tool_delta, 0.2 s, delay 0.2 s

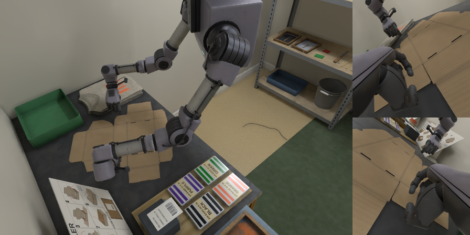R -383 944 1016, 4 98 -19, 15 -19 -97, 9, tips 16 29 108, 22 63 109, 5 43 74, -11 41 66, -27 37 59. L -325 944 650, -3 98 19, 15 19 -97, 9, tips 16 -29 108, 22 -64 110, 5 -43 74, -11 -40 66, -27 -37 60. Base. Camera 978, -4 70 71, 100 6 0

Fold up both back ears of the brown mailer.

R500495533500499500501t499500500i500500500m500500500r500500500l500500500 L500506533500499500500t500500500i500500500m500500500r500500500l500500500 B500500500
